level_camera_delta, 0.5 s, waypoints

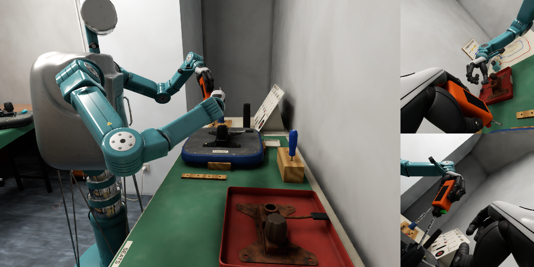R 69 207 903, 23 65 73, 20 -76 62, 8, tips 18 30 106, 18 64 108, 6 43 74. L 22 155 1058, 16 91 -39, -34 42 84, 36, tips 15 -22 124, 21 -72 126, 4 -73 125. Base. Camera 492, -2 32 95, 100 5 0

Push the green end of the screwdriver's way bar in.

R500500500500500500499m500501500 L500499500500500500485t505470491i498524492m500507499 B550566381
